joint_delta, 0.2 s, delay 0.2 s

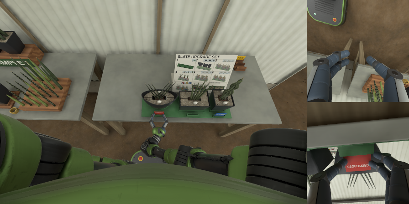R joints -68 7 33 -77 -101 50, 411 -31 46, 100 1 -1, -1 100 -1, 56, tips 0 -34 145, 12 45 147, -12 33 147. L joints 78 -24 136 -7 -74 -155, 148 503 215, 15 1 -99, -17 99 -2, 40, tips 0 29 146, 12 -28 146, -12 -28 147. Torso joints 757. Base. Camera 92 2 941, 43 1 -90, 2 -100 0

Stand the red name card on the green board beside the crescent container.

R501519456504507524488t500503500i500507500m500495500 Lt500499500i500499500m500499500 B500500500
